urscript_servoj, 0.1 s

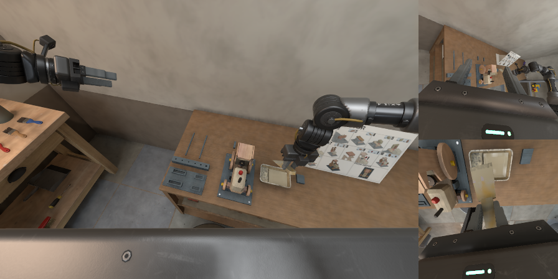R joints 86 50 -111 117 -72 -7 -22, 399 -336 1029, -10 1 -99, -6 -100 0, 25. L joints 91 73 -80 109 -42 24 -54, 557 315 1334, 44 -75 -50, -43 -66 61, 70. Torso joints 940. Base. Head 0 55. Camera 122 -1 1625, 57 0 -82, 0 -100 0
servoj([1.5084, 0.8797, -1.9334, 2.0428, -1.2565, -0.1238, -0.3769]) # right
rq_move(198) # right
servoj([1.5948, 1.2827, -1.3979, 1.8939, -0.7245, 0.4137, -0.9502]) # left
rq_move(93) # left
set_torso([0.940])
set_base([0.000, 0.000, 0.0000])
set_head([-0.0018, 0.9592])

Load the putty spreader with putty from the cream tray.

servoj([1.6401, 0.7562, -1.9789, 2.0716, -1.2394, -0.0419, -0.1610]) # right
rq_move(224) # right
servoj([1.5864, 1.2829, -1.3830, 1.8966, -0.7307, 0.4122, -0.9492]) # left
set_base([0.000, 0.000, -0.0002])
